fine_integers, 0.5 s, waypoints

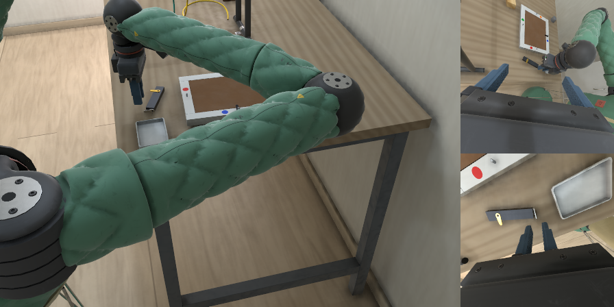R 542 116 50, 0 -1 -100, -75 -67 1, 20. L 578 299 265, 23 -71 -66, -70 -59 39, 110. Camera -35 -704 699, 56 51 -65, 66 -75 -2
54179,11570,4969,28578,-12811,47,2003,57808,29867,26472,22426,-8257,6683,11000

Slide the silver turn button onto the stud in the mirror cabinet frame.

54188,11715,3408,28649,-12788,46,2003,57840,29835,26653,22428,-8270,6704,11000
